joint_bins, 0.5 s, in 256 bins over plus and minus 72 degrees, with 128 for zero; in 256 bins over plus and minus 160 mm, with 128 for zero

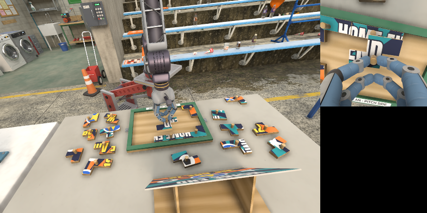R joints 51 28 121 2 30 76, 584 -360 899, 3 -1 -100, -62 -79 -2, 8, tips 19 -12 146, 18 12 146, -18 6 144, -18 -6 144. Torso joints 414. Base. Camera 872 -768 1335, -48 63 -61, 83 55 -8

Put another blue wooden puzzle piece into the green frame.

143 133 122 130 129 114 0 128 128 128 128 128 128 128 128 128 128 128 128 128 128 128 128
